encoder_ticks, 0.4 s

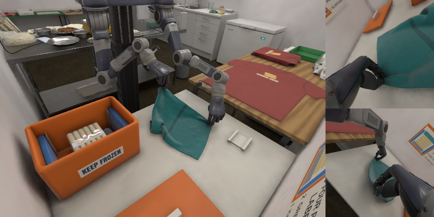R joints 11 18 -45 119 2 -90 16, 428 -22 144, 10 4 -99, 92 37 10, 0, tips 15 41 123, 25 44 124, 7 53 127, -10 43 56, -22 42 51. L joints -3 54 4 32 26 -60 -52, 686 103 17, 1 0 -100, -71 70 0, 0, tips 13 -36 125, 23 -50 125, 6 -50 126, -9 -40 59, -21 -39 54. Torso joints 597. Base. Camera 1039 -481 597, -62 47 -62, 57 82 5
2171,2255,1537,3403,2073,1024,2232,0,15,41,123,25,44,124,7,53,127,-10,43,56,-22,42,51,2015,2667,2090,2407,2338,1362,1451,0,13,-36,125,23,-50,125,6,-50,126,-9,-40,59,-21,-39,54,597,0,0,2048

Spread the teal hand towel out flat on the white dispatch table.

2172,2269,1544,3397,2085,1020,2231,0,18,68,110,19,35,119,4,35,117,-10,43,56,-21,41,52,2015,2660,2089,2428,2331,1355,1469,0,19,-69,109,20,-37,119,5,-34,116,-10,-41,57,-21,-41,51,597,0,0,2048
